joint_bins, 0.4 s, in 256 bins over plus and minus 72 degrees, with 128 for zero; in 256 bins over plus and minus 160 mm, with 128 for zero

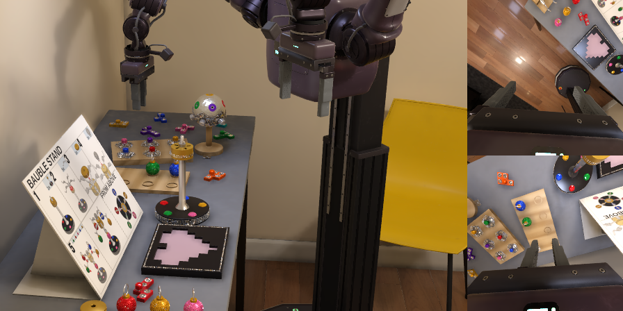R joints 133 46 -135 114 -68 22 -160, 448 -239 249, -1 1 -100, 75 66 0, 26. L joints -11 143 6 86 -84 52 97, 434 463 455, 0 0 -100, 0 -100 0, 110. Torso joints 780. Base. Camera 1279 1577 899, -49 -79 -37, -85 52 2

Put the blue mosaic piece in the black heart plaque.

117 146 124 107 123 118 130 59 128 128 128 128 128 128 128 255 128 128 128 128
